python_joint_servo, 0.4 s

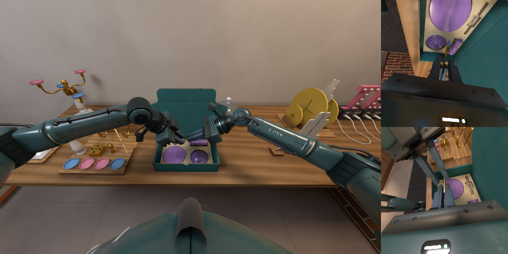R joints 58 38 -67 96 -70 50 -53, 473 1 151, 0 87 -50, 100 0 0, 4. L joints 75 41 -80 112 74 -61 -15, 466 41 152, 27 -49 -83, 96 13 24, 18. Torso joints 410. Base. Head 0 41. Camera 114 0 526, 75 0 -66, 0 -100 0
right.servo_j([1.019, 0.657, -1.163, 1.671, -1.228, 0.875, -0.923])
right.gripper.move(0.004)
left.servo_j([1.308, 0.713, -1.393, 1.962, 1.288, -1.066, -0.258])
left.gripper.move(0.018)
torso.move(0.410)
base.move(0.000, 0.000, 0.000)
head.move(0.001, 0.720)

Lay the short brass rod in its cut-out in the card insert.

right.gripper.move(0.000)
left.servo_j([1.290, 0.682, -1.406, 1.931, 1.259, -1.049, -0.255])
